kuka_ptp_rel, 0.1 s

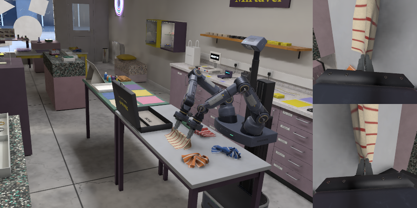R joints 8 48 33 95 -80 47 -23, 589 -101 918, 45 0 -89, 89 0 45, 2. L joints -14 45 4 93 -58 33 -32, 591 87 920, 45 0 -89, -89 0 -45, 2. Torso joints 518. Base. Camera 1677 1731 1774, -43 -85 -30, -90 44 4

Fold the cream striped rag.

R: PTP_REL {A1 -0.45, A2 -0.34, A3 -1.46, A4 2.62, A5 -4.48, A6 -1.68, A7 5.16}
R: GRIP(4.4)
L: PTP_REL {A1 -3.30, A2 -0.07, A3 -4.33, A4 3.07, A5 -5.10, A6 -3.82, A7 7.07}
L: GRIP(0.0)
